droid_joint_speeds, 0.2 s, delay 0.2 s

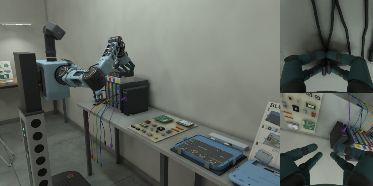R joints 139 90 -100 122 103 -91 -74, 418 -333 1122, 50 18 -85, -34 94 1, 36, tips 19 -26 111, 19 26 111, -19 18 131, -19 -19 131. L joints 92 46 -121 76 99 -61 111, 533 318 752, 0 1 -100, -11 -99 -1, 0, tips 19 7 109, 19 -9 109, -19 -17 108, -19 16 107. Torso joints 634. Base. Camera -377 -1464 1324, 60 76 -24, 78 -62 -1

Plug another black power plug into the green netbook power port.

[0.00, 0.00, 0.00, 0.00, 0.00, 0.00, 0.00, 0.67, 0.000, 0.000, 0.000, 0.000, 0.000, 0.000, 0.000, 0.000, 0.000, 0.000, 0.000, 0.000, 0.00, 0.00, 0.00, 0.00, 0.00, 0.00, 0.00, 0.79, 0.000, 0.040, 0.008, 0.000, -0.048, 0.010, 0.000, -0.030, 0.013, 0.000, 0.028, 0.012, 0.000, 0.000, 0.000, 0.00]
